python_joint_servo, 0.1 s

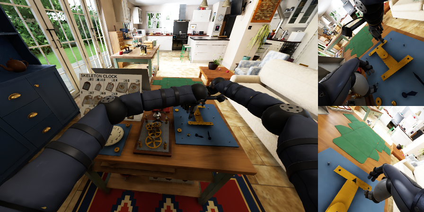R joints 93 24 -105 40 90 -48 20, 788 -264 68, 0 0 -100, 100 1 0, 33, tips 15 23 124, 23 71 126, 6 71 126, -10 40 66, -21 39 60. L joints 91 -5 -87 69 55 -81 72, 603 -139 110, 0 1 -100, -100 7 0, 33, tips 15 -23 124, 24 -71 125, 6 -71 125, -10 -41 66, -21 -39 60. Torso joints 575. Base. Camera 137 5 508, 80 5 -60, 6 -100 0
right.servo_j([1.622, 0.414, -1.825, 0.693, 1.575, -0.838, 0.344])
right.gripper.move(0.033)
right.move_thumb(0.015, 0.023, 0.124)
right.move_index(0.023, 0.071, 0.126)
right.move_middle(0.006, 0.071, 0.126)
right.move_ring(-0.010, 0.040, 0.066)
right.move_little(-0.021, 0.039, 0.060)
left.servo_j([1.592, -0.094, -1.523, 1.200, 0.965, -1.414, 1.258])
left.gripper.move(0.033)
left.move_thumb(0.015, -0.023, 0.124)
left.move_index(0.024, -0.071, 0.125)
left.move_middle(0.006, -0.071, 0.125)
left.move_ring(-0.010, -0.041, 0.066)
left.move_little(-0.021, -0.039, 0.060)
torso.move(0.575)
base.move(0.000, 0.000, 0.000)

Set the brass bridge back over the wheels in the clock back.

right.servo_j([1.618, 0.413, -1.826, 0.692, 1.573, -0.834, 0.345])
right.gripper.move(0.034)
right.move_thumb(0.015, 0.022, 0.125)
right.move_little(-0.021, 0.039, 0.059)
left.servo_j([1.549, -0.203, -1.572, 1.047, 0.931, -1.359, 1.300])
left.gripper.move(0.034)
left.move_thumb(0.015, -0.022, 0.124)
left.move_index(0.024, -0.070, 0.125)
left.move_ring(-0.010, -0.041, 0.065)
left.move_little(-0.021, -0.039, 0.059)
torso.move(0.577)
